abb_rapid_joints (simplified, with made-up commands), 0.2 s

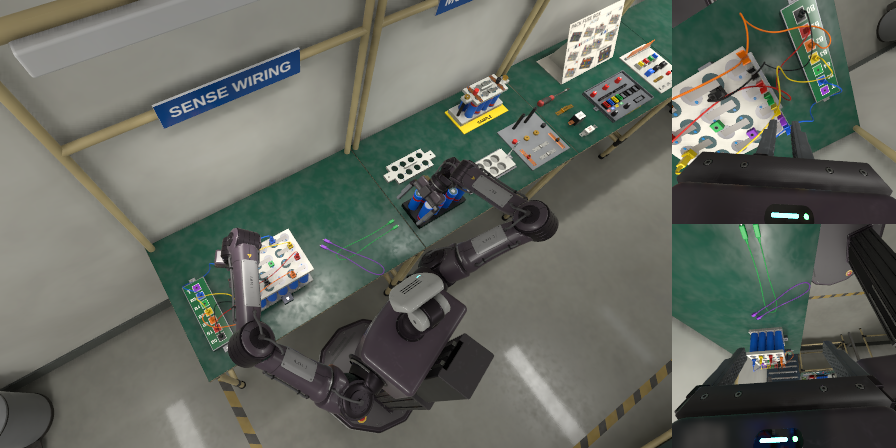R joints 32 147 -62 122 -19 68 46, 268 -419 286, 23 63 -74, -94 34 0, 110. L joints 118 16 -120 71 -75 22 91, 616 134 243, 16 6 -98, 77 61 17, 20. Torso joints 671. Base. Camera 140 320 1560, 21 -37 -91, -79 -61 7
T_ROB_R: MoveAbsJ [32.2,146.7,-61.9,122.4,-18.9,67.7,46.0], v10, fine, tool0;
T_ROB_R: g_MoveTo 110.0;
T_ROB_L: MoveAbsJ [117.9,16.0,-119.9,71.3,-75.1,22.4,91.2], v10, fine, tool0;
T_ROB_L: g_MoveTo 19.6;
Set_torso [671.4];
Set_base [0.0,0.0,0.0];

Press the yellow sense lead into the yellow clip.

T_ROB_R: MoveAbsJ [32.2,146.6,-61.9,122.4,-18.8,67.6,45.9], v10, fine, tool0;
T_ROB_L: MoveAbsJ [118.2,12.5,-123.7,66.0,-74.9,30.5,104.7], v150, fine, tool0;
Set_torso [672.3];
Set_base [-0.2,-0.1,0.0];
